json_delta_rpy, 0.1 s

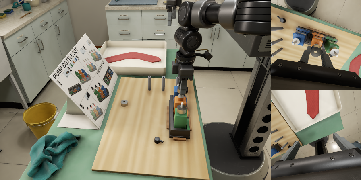R 420 -201 274, 0 0 -100, -31 -95 0, 110. L 431 322 174, 0 0 -100, 3 100 0, 33. Camera 577 1007 668, 4 -81 -59, -100 -3 -4

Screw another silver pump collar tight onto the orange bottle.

{"left": {"position": {"x": -0.4, "y": 0.6, "z": -6.8}, "grip": 0.27}}
